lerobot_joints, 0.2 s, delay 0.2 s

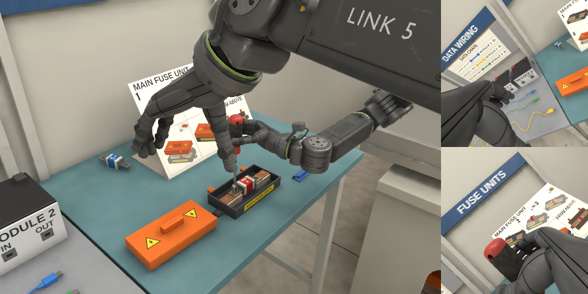R joints 30 26 -73 102 123 72 -1, 541 -32 215, 82 57 -2, 57 -82 8, 50, tips 13 8 104, 17 71 105, 3 70 106, -10 71 103, -23 73 92. L joints 38 111 -23 128 94 -61 33, 399 377 425, 0 0 -100, -100 0 0, 81, tips 13 10 103, 18 -89 104, 3 -90 105, -11 -90 102, -24 -88 86. Torso joints 883. Base. Camera 201 678 648, 40 -76 -51, -89 -46 -1
{"right_j1.pos": 30.2, "right_j2.pos": 26.1, "right_j3.pos": -73.5, "right_j4.pos": 102.2, "right_j5.pos": 123.4, "right_j6.pos": 71.8, "right_j7.pos": -0.5, "right_grip.pos": 62, "right_thumb_x.pos": 12.9, "right_thumb_y.pos": 8.3, "right_thumb_z.pos": 104.4, "right_index_x.pos": 17.4, "right_index_y.pos": 70.6, "right_index_z.pos": 105.1, "right_middle_x.pos": 2.8, "right_middle_y.pos": 70.4, "right_middle_z.pos": 105.8, "right_ring_x.pos": -10.2, "right_ring_y.pos": 70.8, "right_ring_z.pos": 102.6, "right_little_x.pos": -23.0, "right_little_y.pos": 73.0, "right_little_z.pos": 91.9, "left_j1.pos": 38.1, "left_j2.pos": 110.5, "left_j3.pos": -22.7, "left_j4.pos": 128.1, "left_j5.pos": 94.2, "left_j6.pos": -60.9, "left_j7.pos": 32.7, "left_grip.pos": 100, "left_thumb_x.pos": 12.6, "left_thumb_y.pos": 10.4, "left_thumb_z.pos": 103.3, "left_index_x.pos": 17.7, "left_index_y.pos": -89.0, "left_index_z.pos": 104.3, "left_middle_x.pos": 3.4, "left_middle_y.pos": -89.5, "left_middle_z.pos": 105.2, "left_ring_x.pos": -10.6, "left_ring_y.pos": -90.1, "left_ring_z.pos": 102.1, "left_little_x.pos": -23.7, "left_little_y.pos": -87.9, "left_little_z.pos": 85.7, "t1.pos": 882.8, "forward.pos": 0.0, "left.pos": 0.0, "turn_left.pos": 0.0}

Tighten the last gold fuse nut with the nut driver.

{"right_j1.pos": 39.9, "right_j2.pos": 39.8, "right_j3.pos": -75.1, "right_j4.pos": 112.8, "right_j5.pos": 151.2, "right_j6.pos": 51.3, "right_j7.pos": -20.6, "right_grip.pos": 62, "right_thumb_x.pos": 12.8, "right_thumb_y.pos": 7.9, "right_thumb_z.pos": 104.7, "right_index_x.pos": 17.3, "right_index_y.pos": 71.1, "right_index_z.pos": 105.3, "right_middle_x.pos": 2.8, "right_middle_y.pos": 70.6, "right_middle_z.pos": 105.8, "right_ring_x.pos": -10.2, "right_ring_y.pos": 71.0, "right_ring_z.pos": 102.6, "right_little_x.pos": -23.0, "right_little_y.pos": 72.9, "right_little_z.pos": 91.9, "left_j1.pos": 38.0, "left_j2.pos": 110.5, "left_j3.pos": -22.9, "left_j4.pos": 128.2, "left_j5.pos": 94.0, "left_j6.pos": -60.7, "left_j7.pos": 32.8, "left_grip.pos": 100, "left_thumb_x.pos": 12.6, "left_thumb_y.pos": 10.4, "left_thumb_z.pos": 103.3, "left_index_x.pos": 17.7, "left_index_y.pos": -89.0, "left_index_z.pos": 104.3, "left_middle_x.pos": 3.4, "left_middle_y.pos": -89.5, "left_middle_z.pos": 105.2, "left_ring_x.pos": -10.6, "left_ring_y.pos": -90.1, "left_ring_z.pos": 102.1, "left_little_x.pos": -23.7, "left_little_y.pos": -87.9, "left_little_z.pos": 85.7, "t1.pos": 883.8, "forward.pos": 0.0, "left.pos": 0.0, "turn_left.pos": 0.0}
